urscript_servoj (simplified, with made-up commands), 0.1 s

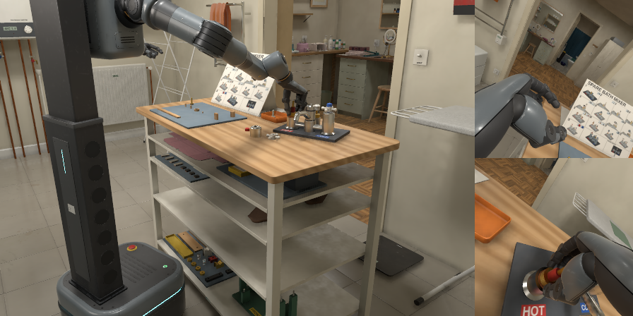R joints -3 73 -22 99 37 -44 55, 527 -513 933, -1 0 -100, 93 -37 -1, 24, tips 14 23 124, 25 65 125, 6 63 124, -14 43 56. L joints 1 72 -3 96 131 -36 11, 587 357 1109, 19 -91 -38, -98 -21 0, 19, tips 17 -22 124, 26 -71 125, 6 -44 75, -13 -40 67. Torso joints 780. Base. Camera -808 -1314 1288, 73 60 -34, 63 -78 -1
right: servoj([-0.0450, 1.2700, -0.3801, 1.7248, 0.6386, -0.7639, 0.9534])
right: rq_move(190)
right: set_thumb([0.014, 0.023, 0.124])
right: set_index([0.025, 0.065, 0.125])
right: set_middle([0.006, 0.063, 0.124])
right: set_ring([-0.014, 0.043, 0.056])
left: servoj([0.0106, 1.2502, -0.0480, 1.6695, 2.2938, -0.6350, 0.1928])
left: rq_move(204)
left: set_thumb([0.017, -0.022, 0.124])
left: set_index([0.026, -0.071, 0.125])
left: set_middle([0.006, -0.044, 0.075])
left: set_ring([-0.013, -0.040, 0.067])
set_torso([0.780])
set_base([0.000, 0.000, 0.0000])

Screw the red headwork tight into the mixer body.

right: servoj([-0.0401, 1.2679, -0.3816, 1.7228, 0.6396, -0.7712, 0.9527])
right: rq_move(184)
right: set_thumb([0.015, 0.023, 0.124])
right: set_index([0.025, 0.068, 0.125])
right: set_middle([0.006, 0.066, 0.124])
right: set_ring([-0.013, 0.042, 0.056])
left: servoj([0.0117, 1.2500, -0.0492, 1.6690, 2.2931, -0.6348, 0.1931])
left: set_thumb([0.017, -0.021, 0.123])
left: set_index([0.026, -0.072, 0.125])
left: set_ring([-0.013, -0.040, 0.066])
set_base([0.000, 0.000, 0.0003])
